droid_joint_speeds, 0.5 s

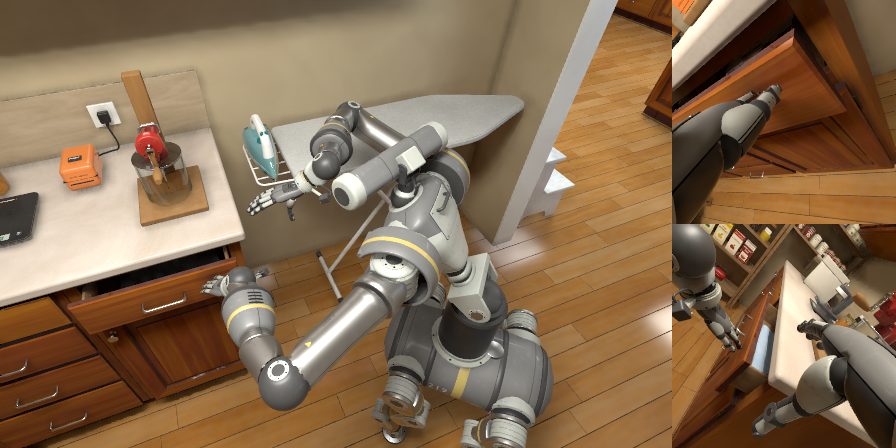R joints 142 24 -81 128 56 -78 74, 606 91 992, 21 15 -97, 79 56 26, 81, tips 13 2 104, 22 116 87, 4 123 91, -14 117 87, -31 101 74. L joints 127 75 -96 121 60 -51 41, 680 276 801, 0 0 -100, -97 26 0, 24, tips 47 -87 62, 22 -120 81, 4 -128 87, -15 -122 82, -34 -103 71. Torso joints 76. Camera 137 764 1768, 28 -65 -71, -92 -40 0

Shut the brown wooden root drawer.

[0.00, 0.00, 0.00, 0.00, 0.00, 0.00, 0.00, 0.00, 0.000, 0.000, 0.000, 0.000, 0.000, 0.000, 0.000, 0.000, 0.000, 0.000, 0.000, 0.000, 0.000, 0.000, 0.000, -0.02, -0.28, 0.05, -0.17, -0.03, -0.07, 0.11, 0.70, 0.000, 0.000, 0.000, 0.002, -0.002, -0.001, -0.002, 0.003, 0.004, 0.000, 0.000, 0.000, 0.000, 0.000, 0.000, 0.000]
